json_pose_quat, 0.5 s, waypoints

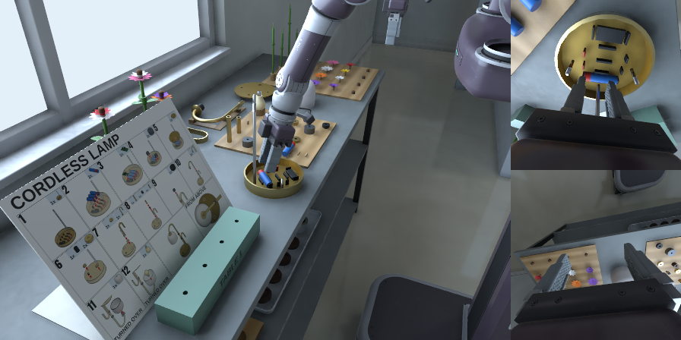R 343 -413 1054, -1 0 -100, 0 100 0, 94. L 532 189 854, 19 19 -96, -68 73 1, 36. Base. Camera 185 1018 1421, 35 -76 -55, -91 -42 0
{"right": {"position": [0.343, -0.413, 1.054], "rotation": [0.003, 0.000, -1.000, 0.000], "gripper": 0.094}, "left": {"position": [0.532, 0.189, 0.854], "rotation": [0.123, -0.364, 0.922, 0.052], "gripper": 0.036}, "base": [0.000, 0.000, 0.000]}

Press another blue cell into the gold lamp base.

{"right": {"position": [0.340, -0.414, 1.054], "rotation": [0.001, 0.000, -1.000, -0.001]}, "left": {"position": [0.526, 0.075, 0.877], "rotation": [0.136, -0.095, 0.986, 0.019], "gripper": 0.079}}
